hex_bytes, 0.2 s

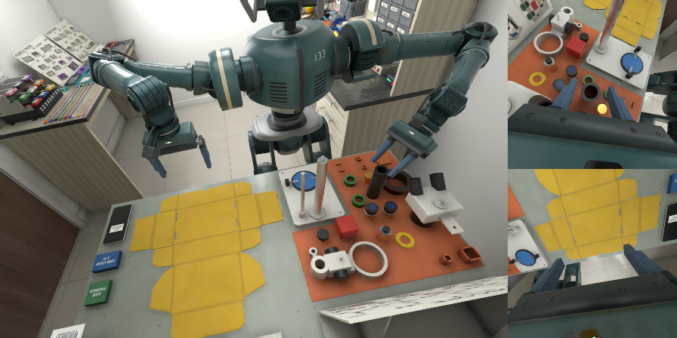R -239 421 424, 0 100 0, -99 0 -15, 110. L 296 529 462, -64 71 -29, -40 0 92, 56. Base. Camera 667, -10 73 68, 99 14 0

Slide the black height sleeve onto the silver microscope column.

80080080080080080000076080389D8008008007DF800800800
